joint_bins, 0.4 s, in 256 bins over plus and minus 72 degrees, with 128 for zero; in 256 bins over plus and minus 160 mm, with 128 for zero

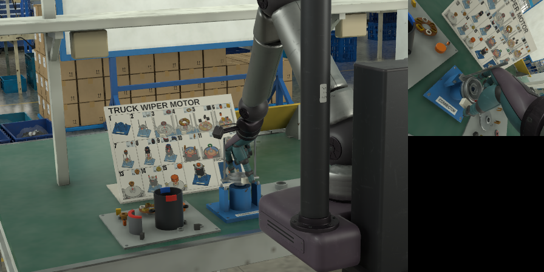R joints -18 33 -17 113 -18 0 14, 553 15 104, -1 -20 -98, 99 13 -4, 58, tips 16 -3 126, 16 95 126, 6 45 62, -10 43 56, -22 42 51. Torso joints 694. Base. Camera -1074 771 662, 90 -36 -24, -38 -93 -3

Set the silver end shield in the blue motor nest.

113 135 112 131 132 118 130 114 128 128 128 128 128 128 128 128 128 128 128 128 128 128 128 128 128 128 128
